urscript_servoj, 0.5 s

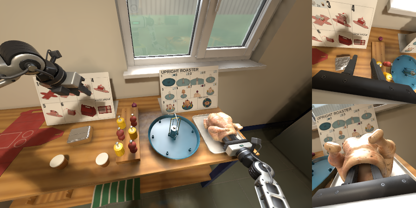R joints -7 14 14 86 -82 30 -87, 506 -324 49, 95 25 -17, 26 -97 0, 33. L joints 69 79 -59 118 -109 77 43, 466 361 289, 52 3 -86, 8 -100 2, 40. Torso joints 475. Base. Head 6 41. Camera 124 9 556, 75 8 -66, 11 -99 0
servoj([-0.1184, 0.2438, 0.2495, 1.4994, -1.4390, 0.5195, -1.5145]) # right
rq_move(178) # right
servoj([1.2119, 1.3828, -1.0374, 2.0514, -1.8974, 1.3425, 0.7512]) # left
rq_move(163) # left
set_torso([0.475])
set_base([0.000, 0.000, 0.0000])
set_head([0.1078, 0.7177])

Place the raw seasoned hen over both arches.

servoj([-0.1215, 0.2067, 0.2995, 1.5437, -1.3527, 0.5600, -1.5981]) # right
rq_move(121) # right
servoj([1.2109, 1.3952, -0.9772, 2.0820, -1.7119, 1.1752, 0.5044]) # left
rq_move(255) # left
set_base([0.000, 0.000, -0.0003])
